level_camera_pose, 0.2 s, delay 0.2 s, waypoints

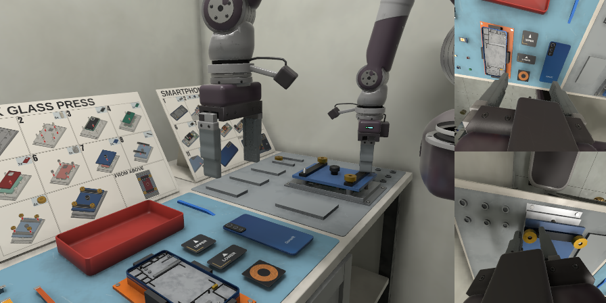R 353 262 816, -1 100 0, -35 0 -94, 36. L 4 147 503, -1 100 1, 65 0 76, 88. Base. Camera 322, -1 25 97, 100 4 0
R588565454499600500465500406036 L501537376499600501565500576088 B500500500

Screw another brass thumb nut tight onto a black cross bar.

R588566454499600501538501408036 B501499500
